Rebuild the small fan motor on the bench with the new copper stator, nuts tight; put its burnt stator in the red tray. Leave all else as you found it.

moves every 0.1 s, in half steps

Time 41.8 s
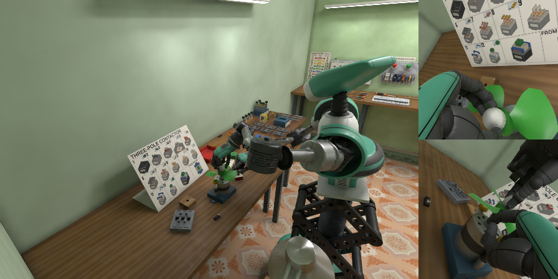C526 R537665491460591487414458471000t533578594i528610622m505540564r490537558l478537555e633654566 L515649484501600501599499511023t515473624i524434626m505436624r490458556l478459551e543585401

L502502500498386500500
Re502500500 L502502500498386498500e486488603
Ri501501499e500506500 L502502500498386498500e499468600
Ri501500500 L502502500498386498500m500505499r500499499l500499500e509460594
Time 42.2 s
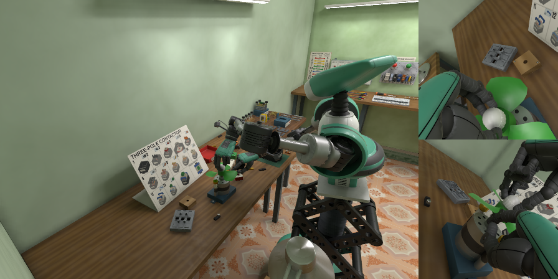C526 R537665491460591487414458471000t533578594i529610621m505540564r490537558l478537555e634654566 L515649483500600501552499585023t515473624i524435626m505436624r490458556l478459551e540580422

L500502502498386500500e513470582
L500502502498400498500e512482564
L500502500500440498500
hold
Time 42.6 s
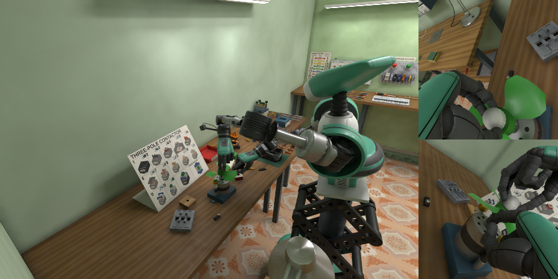C526 R537665491460591487414458471000t533578594i529610622m505540564r490537558l478537555e633654566 L515649484500600501498499600023t515473624i524434626m505436625r490457556l478458551e543576435

Ri500501499
Ri500500499 L500502500
hold
L500502500498502500500t502490498i499507499m500503499
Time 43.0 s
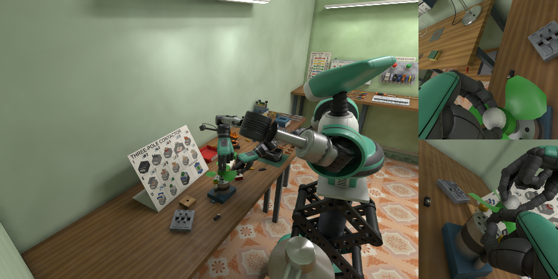C526 R537665491460591487414458471000t533578594i529609621m505540564r490537558l478537555e633655566 L515649484500600501498499600023t515473624i524434626m505436625r490457556l478458551e543576435

Ri499500500 L500500500498506500500t500498500i500501500m500501500
Ri499499501 L500500500500522500500t500501500i500499500m500499500
Ri500501500 L500502500500556500500t500501500i500499500m500498500e505480480
L500502498500586500500t500502500i500498500m500497500
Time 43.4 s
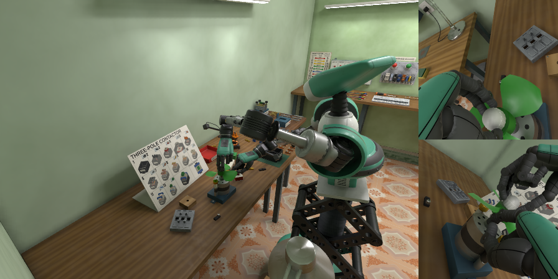C526 R537665491460591487414458470000t533578594i528609621m505540564r490537558l478537555e633654566 L515649484500600500516500599026t515475625i524433626m505435625r490457556l478458551e543574433

L502500498500604502500t500502500i500498500m500497500
L500498500500610502500t500504499i500495499m500494500r500501502l500501502e510476432
L500498500500612502500i500496499r500501503l500501503
L500500500498612500500t500502500i500498500m501497500r500502507l501502505
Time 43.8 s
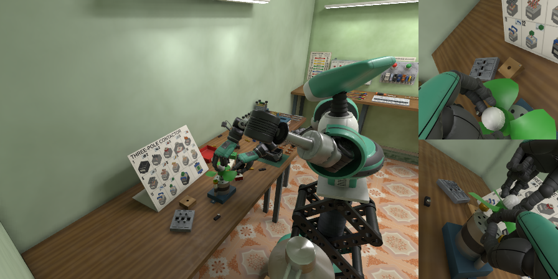C526 R537665491460591487414458470000t533578594i529610621m505540564r490537558l478537555e633655566 L515649484500600501586500551036t515479624i524428625m505429625r490458558l478459553e545570420

L500498498498612500500r500500505l501501503e508526388
L502498498500614500500t500499500r500500503l501502504e512550380
L500500498502612502500r500500502
L500500498502610502500r500500502l501501503
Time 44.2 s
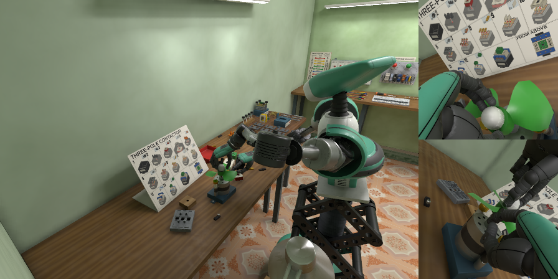C526 R537665491460591487414458470000t533578594i529610621m505540564r490537558l478537555e633655566 L515649484500600500598500482035t515478624i524428626m506428625r490459563l478461558e547577397

L498500500500606500500r500500502
L498498500500600500500r500500502
L498498500502590500500e517522465
L498500498502584500500r500501501
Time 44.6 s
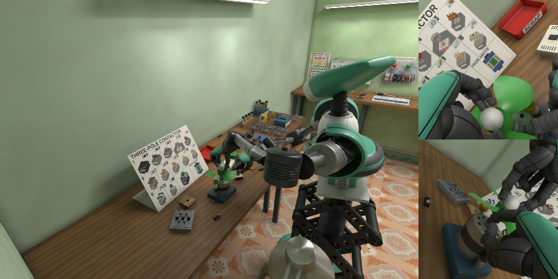C526 R537665491460591487414458470000t533578594i529610621m505540564r490537558l478537555e633654566 L515649484500600500556500417035t515478624i524428626m506428625r490459565l479461559e552584384

L498500500502582500500e498530492
Re500502502 L498500500500582500500e486550504
L498500500500586500500e480558515
L498500500500594498500
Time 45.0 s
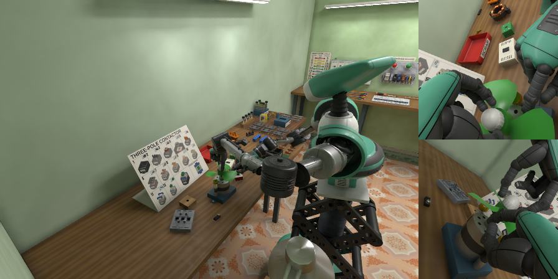C526 R537666491460591487414458470000t533578594i529610621m505540564r490537558l478537555e633655566 L515649483499600500499500400035t515478624i524428626m506428625r490460566l479461559e550592384

L500500500500604500500
L500496502502612500500
L502500502500614500500
L500500502500614502500e463504601
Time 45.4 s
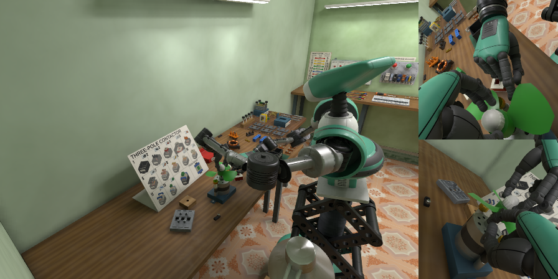C526 R537665491460591487414458470000t533578594i529610621m505540564r490537558l478537555e633655566 L515649483500600501436501423035t515478624i524428626m506428625r490460566l479461559e542597399

L500500502500614502500
L500500500498614502500e480488607
L502504500496614502500
L498500500496614504500e495488592
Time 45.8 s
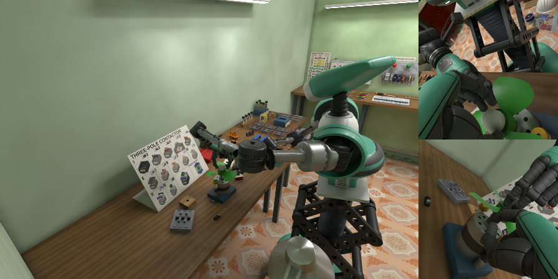C526 R537665491460591487414458470000t533578594i529610621m505540564r490537558l478537555e633654566 L515649484501600502400501504035t515478624i524428626m506428625r490460566l479461559e538596419

L500500500498614504500e501474580
L500498498498586504500
L500498498496542502500
L498500498
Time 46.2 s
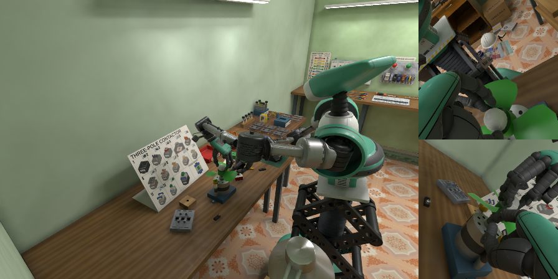C526 R537665491460591487414458470000t533578594i529610621m505540564r490537558l478537555e633654566 L515649484501600501414500550035t515478624i524428626m506428625r490460566l479461559e538593430

hold
hold
L500500500500500502500i500502499
Lt500496500i500506499m500505500
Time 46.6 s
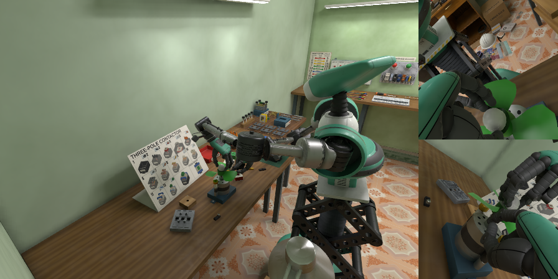C526 R537665491460591487414458470000t533578594i529610621m505540564r490537558l478537555e633654566 L515649484500600500414500550034t515478624i524430625m506429625r490460566l479461559e538593431

L500498498i500506500
Lm500505500
L500498500t500501500i500499500m500505500
Lm500505500
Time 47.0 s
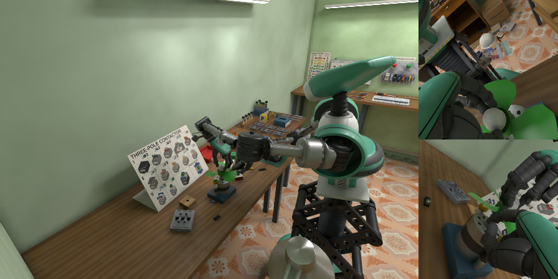C526 R537665491460591487414458470000t533578594i529610621m505540564r490537558l478537555e633654566 L515649484500600500414500550028t515477624i524433625m506435625r490460566l479461559e538593431

Lt501498500i500502500m500500499
Lt501490498i499506499m500501498r500500499l500500499
Lt501484497i499509499m500504498r500500497l500500497
Li499508498m500506498l501500497
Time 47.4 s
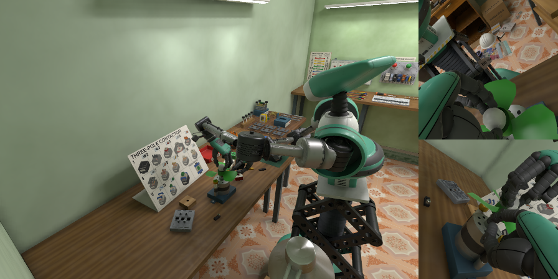C526 R537665491460591487414458470000t533578594i529610621m505540564r490537558l478537555e633654566 L515649484500600500414500550025t515474624i524434626m506434625r490460564l479461557e538593431

Lt501486497i499508498m500507498r500500497
L502500500500472500500i499509498r500500497l501499497e500496488
L500500500500430500500
L500500498500400498500t502485496m499507498r500500497e498504440
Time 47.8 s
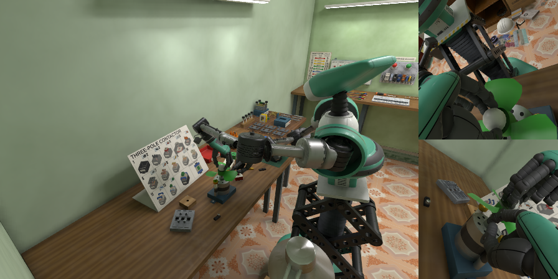C526 R537665491460591487414458470000t533578594i529610621m505540564r490537558l478537555e633654566 L515649484499600500402499521024t514474624i525435626m507435625r490460561l479460554e538593428

L500500498502392498500t502483495i498509497m499508497r500499497l500500498
L500500498502390500500l500500498
L500500498502390500500r500499498l500499498e516498397
L500498500502388498500r500499498
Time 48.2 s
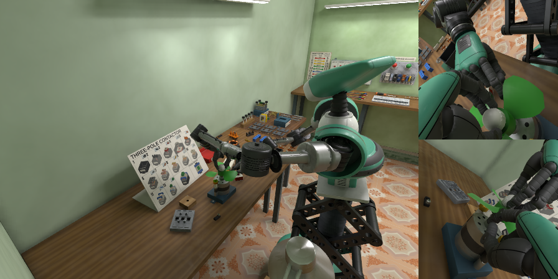C526 R537665491460591487414458470000t533578594i529610621m505540564r490537558l478537555e633654566 L515649484499600500416499446024t514474624i524436625m506435625r490459558l479460552e539593410

L500498500502388498500
L500500498502390500500e539492403
L500500498502390500500m500507498r499499499l500499499
L502500500502394500500
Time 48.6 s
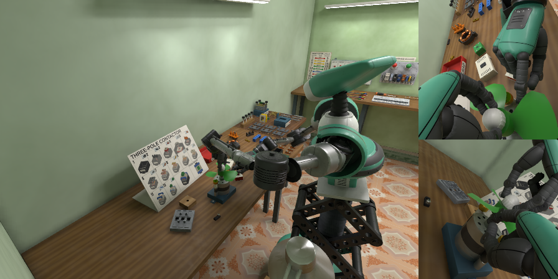C526 R537665491460591487414458470000t533578594i529610621m505540564r490537558l478537555e633654566 L515649484500600499479499402024t514474624i524436625m506435625r490458556l478459551e546592391

L502500500502402500500e532486447
L502500500502410500500
L502500500502414500500
Ri500499501 L502502500500416500500
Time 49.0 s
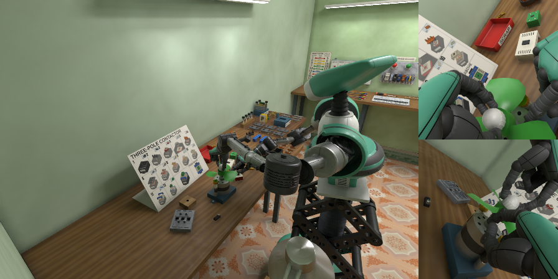C526 R537665491460591487414458470000t533578594i529610621m505540564r490537558l478537555e634654566 L515649484500600500541500409024t514474624i524436625m506435625r490458556l478458551e552589383

L502502500500412500500e496504502
L500502500500406500500
L500502500500400500500
Ri500500499 L500502500500394500500
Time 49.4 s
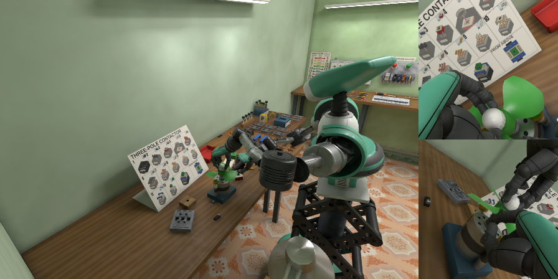C526 R537665491460591487414458470000t533578594i528609622m505540564r490537558l478537555e633654566 L515649484500600501589500455024t514474624i524436625m506435625r490458556l478458551e550588386

Ri500501499 L500502502498390500500t504483496r500499500
L500502502498388498500e459478601
L502502500498388498500e468472609
Ri501501500 L502502500498390498500e476478607
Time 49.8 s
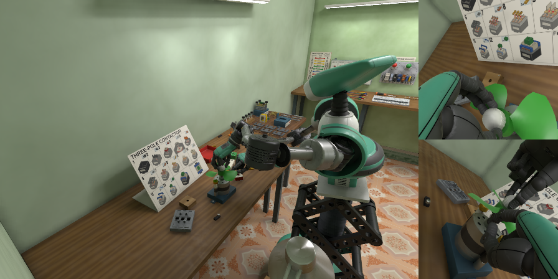C526 R537665491460591487414458471000t533578594i528610621m505540564r490537558l478537555e634654566 L515649484500600502595499532024t515474624i524435625m506435625r490457556l478458551e542584404

L502502500498390498500
Re500502500 L502504500498390498500e491486598
L502504500498390498500e505462596
L502502500498388498500e513456592
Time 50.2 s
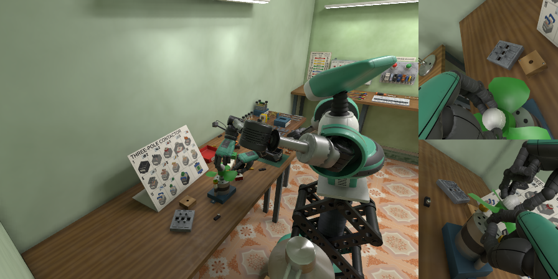C526 R537666491460591487414458471000t533578594i529610621m505540564r490537558l478537555e633654566 L515649483499600501545499589024t515474624i524436625m506435625r490457556l478458551e541579424

L502502502498404498500e512474570
L502500502498446498500
L502502500500482498500
hold
